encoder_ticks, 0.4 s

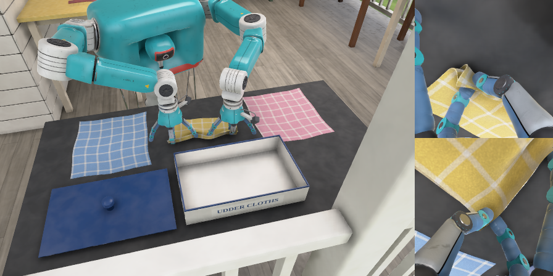R joints 102 47 -99 101 102 -68 97, 465 -139 21, 0 1 -100, 89 -46 0, 0, tips 0 4 121, 78 0 121, 0 17 122, -75 0 122. L joints 95 20 -81 57 -85 83 27, 561 39 20, 0 0 -100, 89 -46 0, 0, tips 0 -7 119, 77 0 121, 0 -20 122, -79 0 121. Torso joints 329. Base. Camera 1173 -417 719, -63 37 -69, 53 85 -3
3213,2582,925,3192,3206,1279,3155,0,0,4,121,78,0,121,0,17,122,-75,0,122,3124,2279,1123,2693,1084,2998,2359,0,0,-7,119,77,0,121,0,-20,122,-79,0,121,329,0,0,2048

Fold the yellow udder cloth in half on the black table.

3209,2583,923,3186,3203,1279,3144,0,0,13,114,76,0,122,0,0,113,-75,0,122,3124,2270,1122,2673,1082,2996,2351,0,0,-14,114,77,0,122,0,-4,114,-77,0,122,329,0,0,2048
